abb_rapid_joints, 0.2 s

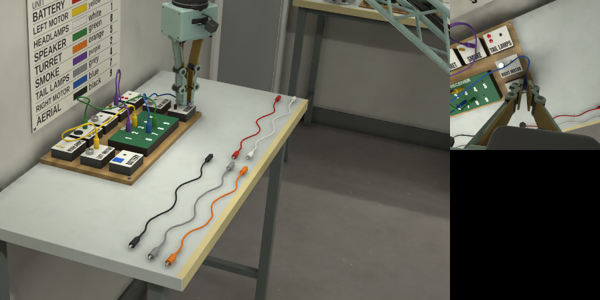R joints 28 62 50 0 68 0, 955 -491 841, 0 0 -100, -47 -88 0, 10. Torso joints 25. Camera 310 1178 1577, 27 -86 -44, -94 -34 8
MoveAbsJ [28.0,62.3,49.8,0.0,68.1,-0.2], vmax, fine, tool0;
g_MoveTo 10.5;
Set_torso [24.7];

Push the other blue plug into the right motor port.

MoveAbsJ [28.0,61.9,49.3,0.0,69.1,-1.7], vmax, fine, tool0;
g_MoveTo 0.0;
